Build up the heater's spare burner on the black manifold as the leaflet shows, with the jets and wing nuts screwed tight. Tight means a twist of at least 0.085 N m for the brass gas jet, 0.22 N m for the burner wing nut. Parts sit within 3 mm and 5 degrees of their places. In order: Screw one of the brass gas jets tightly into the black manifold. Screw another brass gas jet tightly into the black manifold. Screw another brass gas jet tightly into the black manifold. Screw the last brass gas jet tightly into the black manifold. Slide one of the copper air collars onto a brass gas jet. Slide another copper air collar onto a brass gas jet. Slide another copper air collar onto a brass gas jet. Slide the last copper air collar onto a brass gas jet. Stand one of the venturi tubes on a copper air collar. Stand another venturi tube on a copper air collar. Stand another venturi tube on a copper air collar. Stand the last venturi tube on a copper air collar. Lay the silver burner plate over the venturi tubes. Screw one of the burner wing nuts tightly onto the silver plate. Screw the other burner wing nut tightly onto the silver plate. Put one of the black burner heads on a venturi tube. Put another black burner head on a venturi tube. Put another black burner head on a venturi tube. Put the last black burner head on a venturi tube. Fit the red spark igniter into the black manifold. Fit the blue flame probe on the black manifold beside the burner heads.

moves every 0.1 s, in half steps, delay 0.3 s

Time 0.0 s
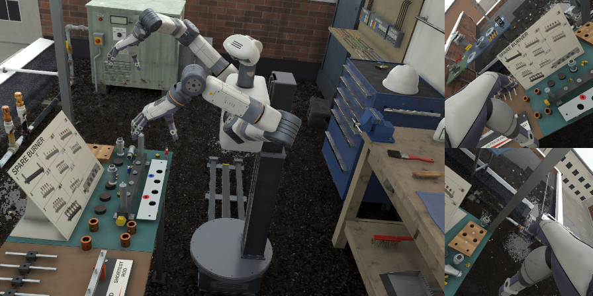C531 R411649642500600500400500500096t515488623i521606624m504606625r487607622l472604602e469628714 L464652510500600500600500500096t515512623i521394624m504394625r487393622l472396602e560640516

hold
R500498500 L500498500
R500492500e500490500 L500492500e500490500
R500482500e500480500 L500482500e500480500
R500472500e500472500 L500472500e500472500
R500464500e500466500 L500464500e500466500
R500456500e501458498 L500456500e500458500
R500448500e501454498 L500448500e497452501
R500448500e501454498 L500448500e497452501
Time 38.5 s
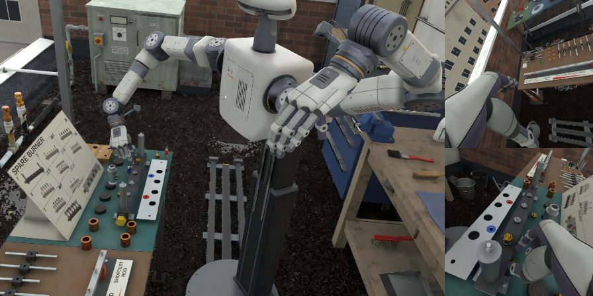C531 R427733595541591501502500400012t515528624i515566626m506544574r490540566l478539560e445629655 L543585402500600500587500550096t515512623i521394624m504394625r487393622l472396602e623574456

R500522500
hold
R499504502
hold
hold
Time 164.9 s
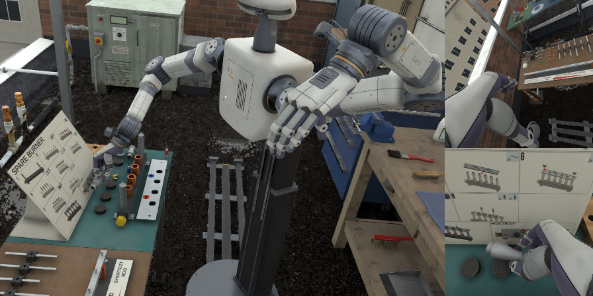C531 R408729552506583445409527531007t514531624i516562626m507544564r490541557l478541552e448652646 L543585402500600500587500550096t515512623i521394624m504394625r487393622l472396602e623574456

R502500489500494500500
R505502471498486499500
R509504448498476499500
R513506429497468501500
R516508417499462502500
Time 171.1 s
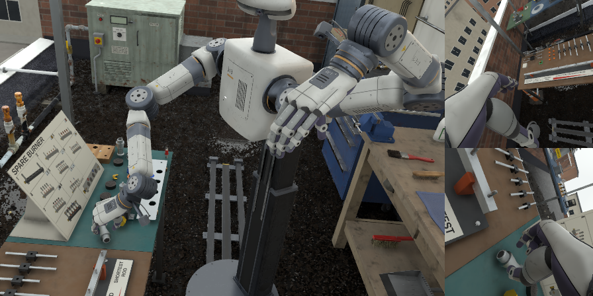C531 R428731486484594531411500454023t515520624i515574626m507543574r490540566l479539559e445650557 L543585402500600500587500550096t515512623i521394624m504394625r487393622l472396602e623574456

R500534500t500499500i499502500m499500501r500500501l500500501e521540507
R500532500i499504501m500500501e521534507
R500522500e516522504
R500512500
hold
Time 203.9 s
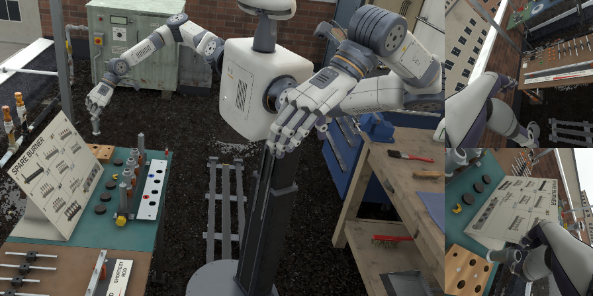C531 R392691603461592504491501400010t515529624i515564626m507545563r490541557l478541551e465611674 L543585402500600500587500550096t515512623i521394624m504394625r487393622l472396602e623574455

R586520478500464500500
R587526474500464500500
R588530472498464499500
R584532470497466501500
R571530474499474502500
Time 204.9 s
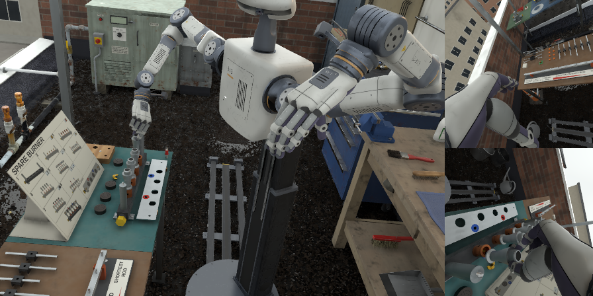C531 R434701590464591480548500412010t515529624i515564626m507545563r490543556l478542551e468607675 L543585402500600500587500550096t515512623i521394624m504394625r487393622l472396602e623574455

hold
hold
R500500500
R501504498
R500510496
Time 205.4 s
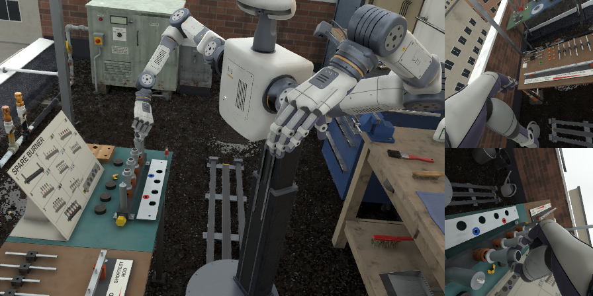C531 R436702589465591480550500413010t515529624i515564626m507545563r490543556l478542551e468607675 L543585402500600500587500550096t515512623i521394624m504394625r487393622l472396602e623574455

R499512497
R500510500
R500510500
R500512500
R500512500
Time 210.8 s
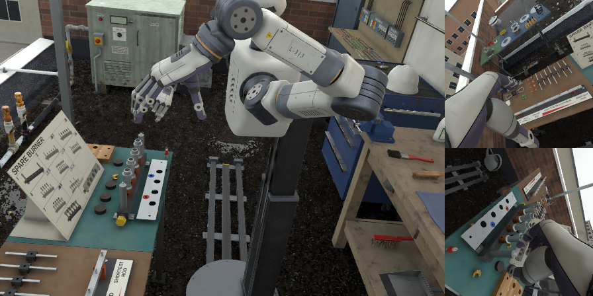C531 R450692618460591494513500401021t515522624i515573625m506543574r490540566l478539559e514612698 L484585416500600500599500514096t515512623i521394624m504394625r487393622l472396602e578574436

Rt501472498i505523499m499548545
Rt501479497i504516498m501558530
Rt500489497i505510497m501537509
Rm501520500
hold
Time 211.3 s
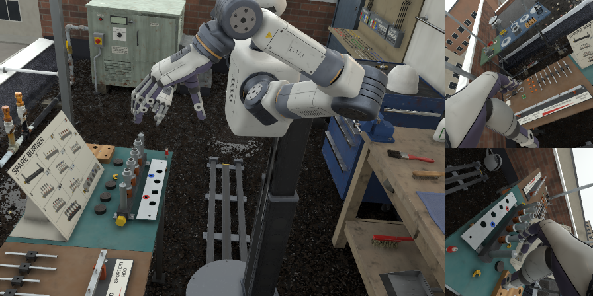C531 R450692618460591494513500401077t515495625i519598626m505576622r490540566l478539559e514612698 L484585416500600500599500514096t515512623i521394624m504394625r487393622l472396602e578574436

hold
hold
R493500489501508498500t500506502i501499500m500497500
R485500473503516495500t500507502i501498500m500495500
R478500458502526492500t500506501i500499499
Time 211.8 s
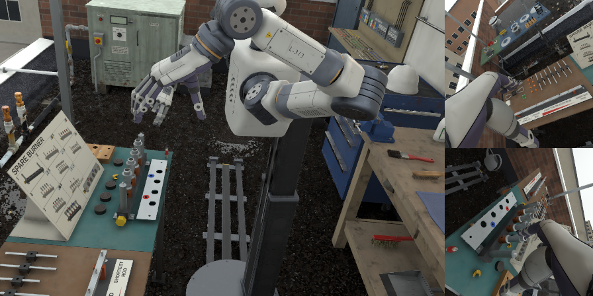C531 R450692618460591494513500401096t515488623i523602626m506606625r490540566l478539559e514612698 L484585416500600500599500514096t515512623i521394624m504394625r487393622l472396602e578574436

R472500449503532490500m500495500
R470498444502536489500
R472496440502538489500
R478494439502538489500t500502500i501507498
R483494437502536489500t500507501i501505499m500497500r500500499l501500499
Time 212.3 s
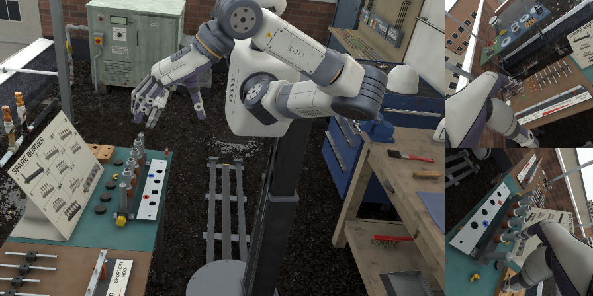C531 R445693610465594504494502400087t515495624i523595627m506600625r490540566l478539559e508622696 L484585416500600500599500514096t515512623i521394624m504394625r487393622l472396602e578574436

R488494433499536490500t500499500i501503498m501500500r500499500l501500500
R491492431499538490500t500498500r500499500
R501494427497538489500i500500499m500501500r500500501
R509496424496536491500r500501500
R518502425495536493500
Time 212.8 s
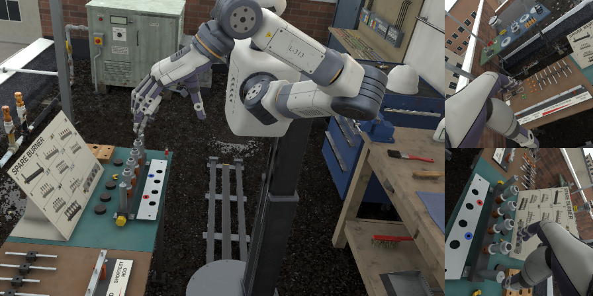C531 R441691593478597514462504408085t515498625i524598626m506598625r490540566l479539559e493643686 L484585416500600500599500514096t515512623i521394624m504394625r487393622l472396602e578574436

R524508426495536493500
R531518430492536493500
R536526438491536495500
R545534450492536498500
R550538462494536499500
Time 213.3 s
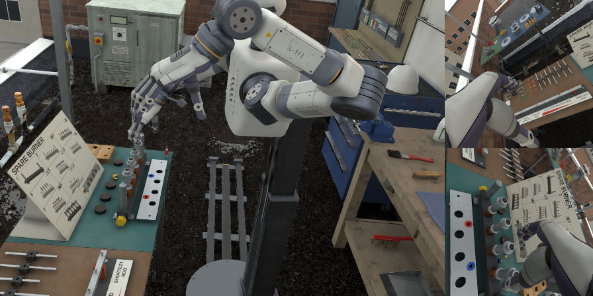C531 R445692574491598515434505425088t515496625i524599625m506598625r490540566l479539559e480662666 L484585416500600500599500514096t515512623i521394624m504394625r487393622l472396602e578574436

R553542473496538500500e528550451
R548544481496538500500
R535552490495536501500
R525562496493536505500
R511572502491534508500
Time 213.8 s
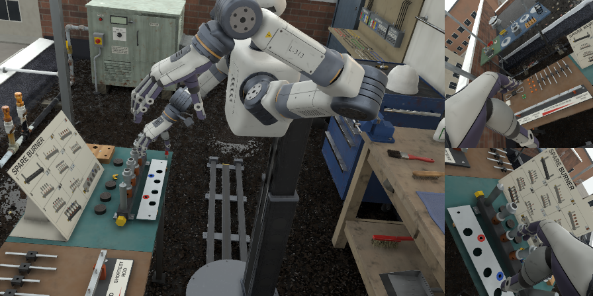C531 R457701563497599510413502452088t515496625i524599625m506598625r490540566l479539559e484678650 L484585416500600500599500514096t515512623i521394624m504394625r487393622l472396602e578574436

R500578504491532511500
R490584506489532515500e546518504
R484582504489530515500e538514501
R483570506490524513500e532512497
R486552504494516510500e523510497
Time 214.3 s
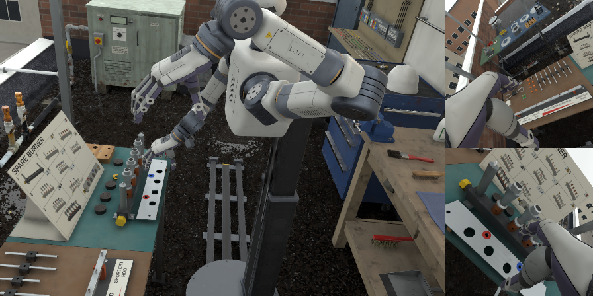C531 R461719562493600504402494481088t515496625i524599625m506598625r490540566l479539559e497687647 L484585416500600500599500514096t515512623i521394624m504394625r487393622l472396602e578574436

R492528502496508507500
R497510501
R499502502500502500500
hold
hold
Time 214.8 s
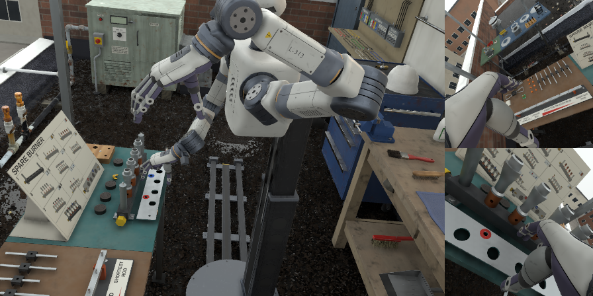C531 R457733563484599499401484498088t515496625i524599625m506598625r490540566l479539559e504689646 L484585416500600500599500514096t515512623i521394624m504394625r487393622l472396602e578574436

R498508499
R499520497
R499530497
R498532499
R500528500
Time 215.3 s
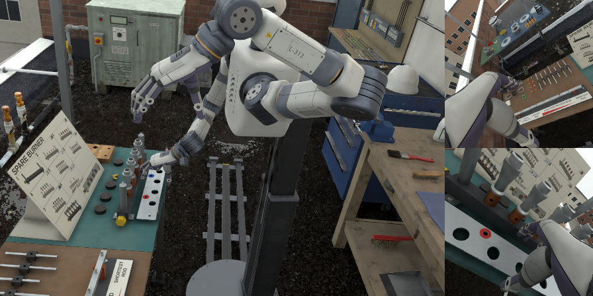C531 R457734563484599500401484499088t515496625i524599625m506598625r490540566l479539559e505690646 L484585416500600500599500514096t515512623i521394624m504394625r487393622l472396602e578574436

R500522500
R500516500
R500512500
R502506501
R504502500
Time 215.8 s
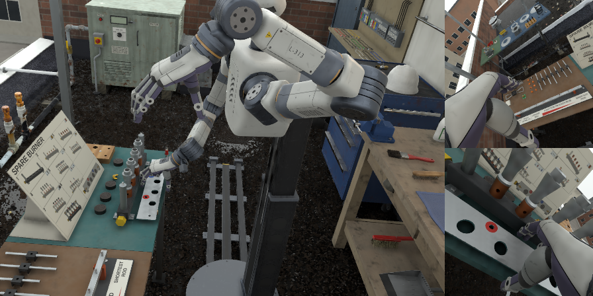C531 R457742562484599500401484499088t515496625i524599625m506598625r490540566l479539559e506690645 L484585416500600500599500514096t515512623i521394624m504394625r487393622l472396602e578574436

R506498501500500496500
R507496500500500493500
R507494500500500488500e490496501
R509494501501500487500
R509494501500500488500i500499500
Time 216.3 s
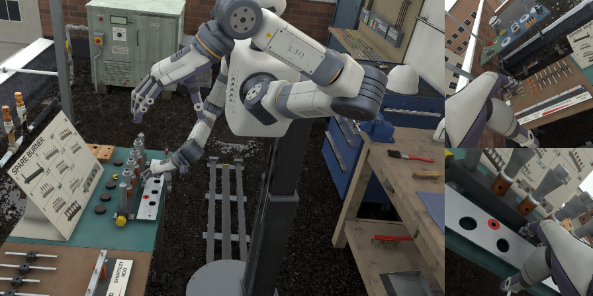C531 R458742563486599500401486499088t515496625i524599625m506598625r490540566l479539559e507691645 L484585416500600500599500514096t515512623i521394624m504394625r487393622l472396602e578574436

R506496501501500491500
R500496500501500494500
R496498500
R491500499
R489500498
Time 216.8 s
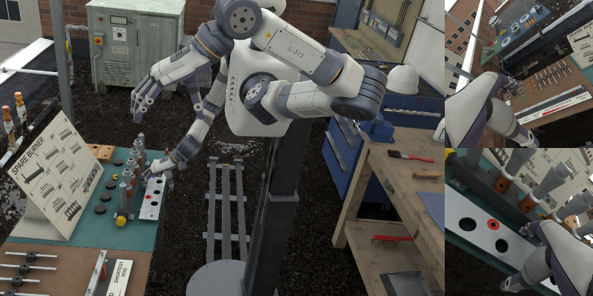C531 R460741563496600500400496499088t515496625i524599625m506599625r490540566l479539559e505690645 L484585416500600500599500514096t515512623i521394624m504394625r487393622l472396602e578574436

R489498498
R493500500
hold
hold
hold
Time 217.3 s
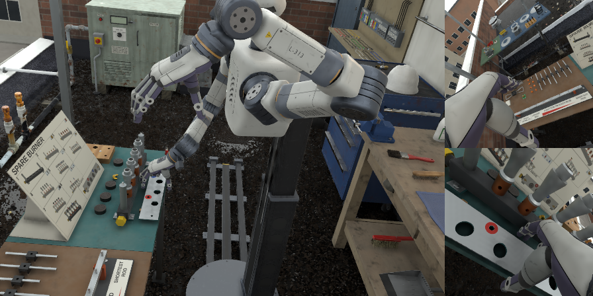C531 R458741562497600500400497499088t515496625i524598625m506598625r490540566l479539559e504690644 L484585416500600500599500514096t515512623i521394624m504394625r487393622l472396602e578574436

hold
R498502499
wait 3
Rt500504500i500495500m500495500
hold
Rt500504500i500495500m500495500
Rt500503500i500495500m500495500
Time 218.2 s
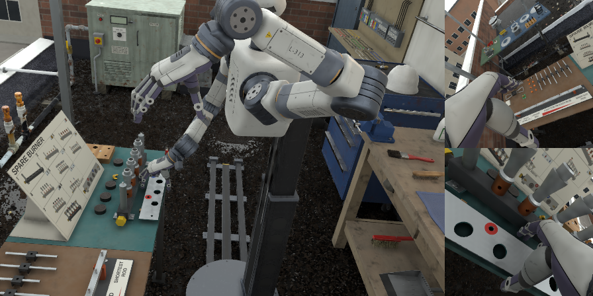C531 R457741562496600500400496499088t515496625i524598625m506598625r490540566l479539559e504690644 L484585416500600500599500514096t515512623i521394624m504394625r487393622l472396602e578574436

Rt500504500i500495500m500495500
Ri500495500m500495500
Rt500503500i500495500m500495500
Rt500503500i500495500m500495500
Rt500503500i500501500m500495500
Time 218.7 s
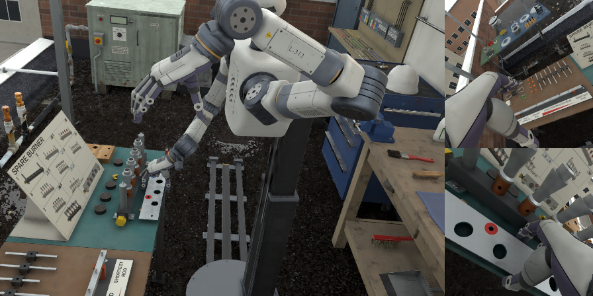C531 R457741562496600500400496499073t515502625i524590625m506590625r490540566l479539559e504690644 L484585416500600500599500514096t515512623i521394624m504394625r487393622l472396602e578574436

Rt500499500i500502500m500499500
Rt500511500i500494500m500495499r500500499l500500499
Rt501523498i499487499m500489498r500500497l500500497
Rt502533496i499483499m500484497
Rr500500497l501500497
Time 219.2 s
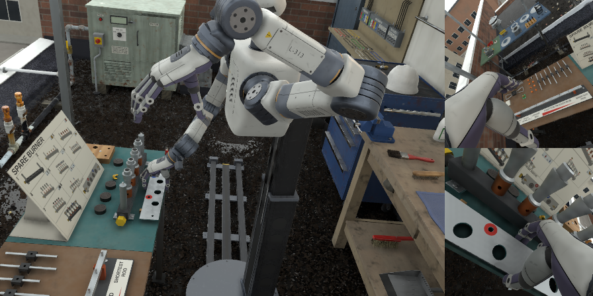C531 R457741562496600500400496499067t515504625i524587625m506585626r490540566l479539559e504690644 L484585416500600500599500514096t515512623i521394624m504394625r487393622l472396602e578574436

Rt502533495i499482498m500482496r500500497l501501498
Rr500500497l501501498
Rr500500497l500500498
hold
Rr500501497l500500498
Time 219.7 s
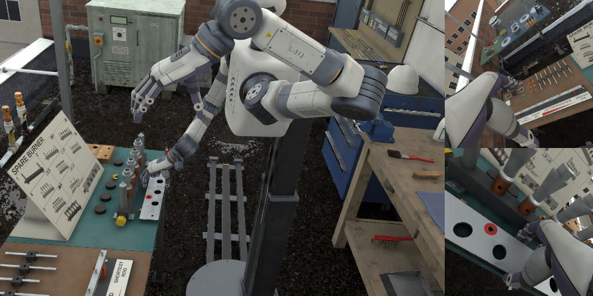C531 R457741562496600500400496499061t515507625i524583625m507584625r490540561l479540555e504690644 L484585416500600500599500514096t515512623i521394624m504394625r487393622l472396602e578574436

R500492500
R500478500
R500460500i498483498r499501498l500501499
R501446498
R501438498e485494503
R501436498499500502500r500502499l500501499e481494501
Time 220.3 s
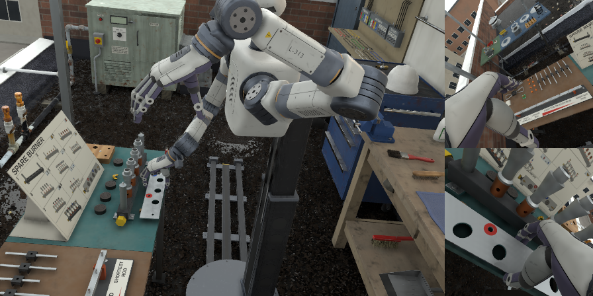C531 R457739563496600500400496499062t515507625i524583625m507584625r491541557l479540552e504690644 L484585416500600500599500514096t515512623i521394624m504394625r487393622l472396602e578574436

R501436498499498502500e482494499
R504438498e485498494
R501438498e484498491
R499438497499500502500e481498489
R497438498
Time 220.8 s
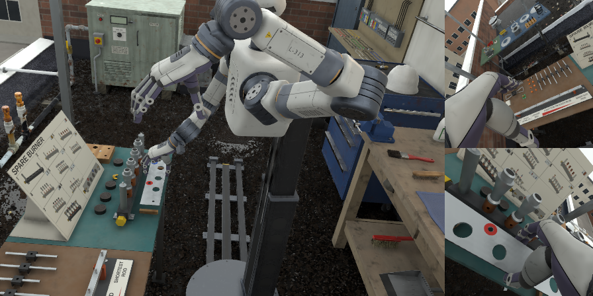C531 R458723562496600499400496498061t515507625i524583625m507584625r490543556l478542551e500689645 L484585416500600500599500514096t515512623i521394624m504394625r487393622l472396602e578574436

R491438499499498502500
R486440501
R478444501502498501500
R467450502
R457458503501500503500
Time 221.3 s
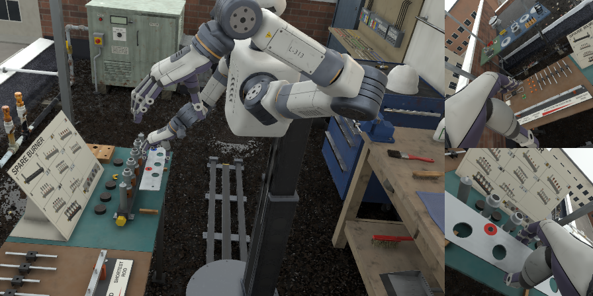C531 R457707562495600499400495497061t515507625i524583625m507584625r490543556l478542551e495688642 L484585416500600500599500514096t515512623i521394624m504394625r487393622l472396602e578574436

R450468503500502500500e465482493
R446476501
R443488499501504498500
R444502498501504498500
R451510497501502498500
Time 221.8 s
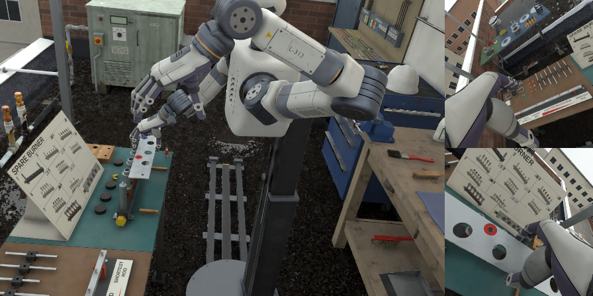C531 R446696563494600499400494497061t515507625i524583625m507584625r490543556l478542551e487685639 L484585416500600500599500514096t515512623i521394624m504394625r487393622l472396602e578574436

R462512499501502498500
R477510500
hold
hold
hold
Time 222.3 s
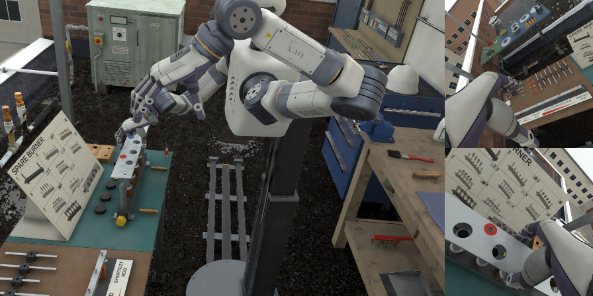C531 R434698562496600501400496500061t515507625i524583625m507584625r490543556l478542551e482683636 L484585416500600500599500514096t515512623i521394624m504394625r487393622l472396602e578574436

R501498498
R498510499
R496528500499500502500
R496534502
hold
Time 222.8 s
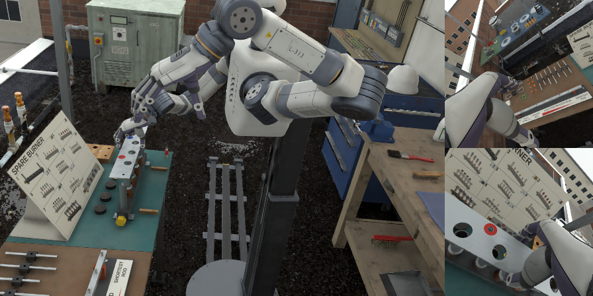C531 R433698562496600500400496500061t515507625i524583625m507584625r490543556l478542551e482682636 L484585416500600500599500514096t515512623i521394624m504394625r487393622l472396602e578574436

hold
R501498498499498502500
hold
hold
R500498500
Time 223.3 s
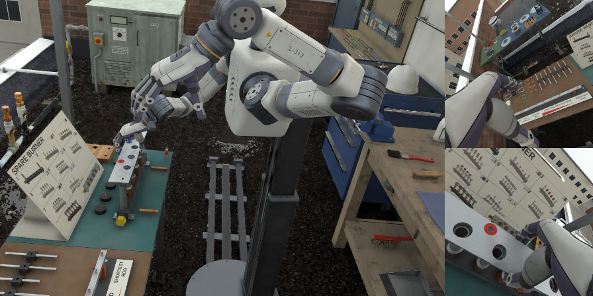C531 R432703562495600500400495500061t515507625i524583625m507584625r490543556l478542551e484683638 L484585417500600500599500514096t515512623i521394624m504394625r487393622l472396602e578574436

R499500502
R499504502500502500500
R499506502
R500506500
R500506500
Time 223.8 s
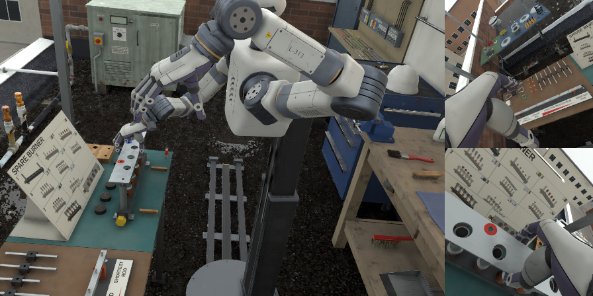C531 R432703562495600500400495499061t515507625i524583625m507584625r490543556l478542551e485683638 L484585416500600500599500514096t515512623i521394624m504394625r487393622l472396602e578574436

R502506501
R502506501
R500506500
R500508500e497498505
R500506500t502522493i499483497m499484497
